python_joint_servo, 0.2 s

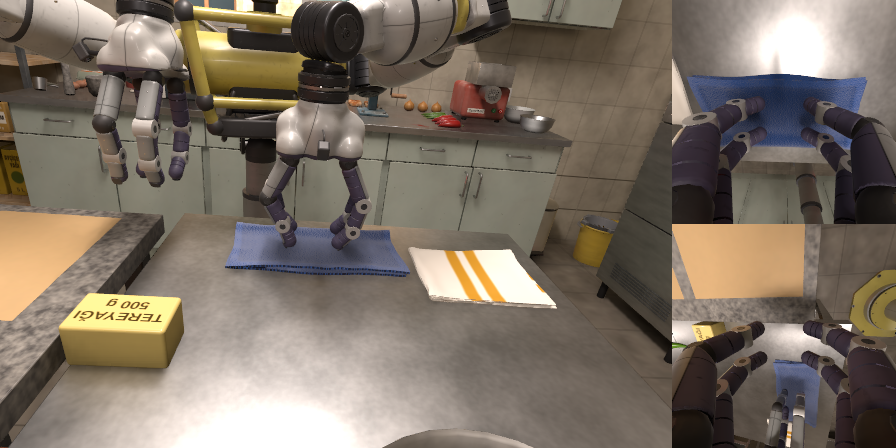R joints 116 41 -97 110 -81 91 83, 663 -254 151, 20 -5 -98, -95 24 -21, 63, tips 29 -44 235, 29 44 235, -29 44 234, -29 -44 235. L joints 114 12 -111 82 -65 79 -38, 729 30 54, 0 0 -100, -20 -98 0, 63, tips 29 44 235, 29 -44 235, -29 -44 234, -29 44 234. Torso joints 537. Camera 1391 -133 388, -87 27 -42, 26 96 9
right.servo_j([2.022, 0.714, -1.701, 1.926, -1.406, 1.584, 1.440])
right.gripper.move(0.063)
right.move_thumb(0.029, -0.044, 0.235)
right.move_index(0.029, 0.044, 0.235)
right.move_middle(-0.029, 0.044, 0.234)
right.move_ring(-0.029, -0.044, 0.235)
left.servo_j([1.984, 0.211, -1.932, 1.431, -1.129, 1.386, -0.666])
left.gripper.move(0.063)
left.move_thumb(0.029, 0.044, 0.235)
left.move_index(0.029, -0.044, 0.235)
left.move_middle(-0.029, -0.044, 0.234)
left.move_ring(-0.029, 0.044, 0.234)
torso.move(0.537)

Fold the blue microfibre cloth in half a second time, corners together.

right.servo_j([2.023, 0.714, -1.700, 1.926, -1.404, 1.585, 1.440])
left.servo_j([1.963, 0.214, -1.941, 1.444, -1.149, 1.361, -0.655])
left.move_thumb(0.029, 0.045, 0.235)
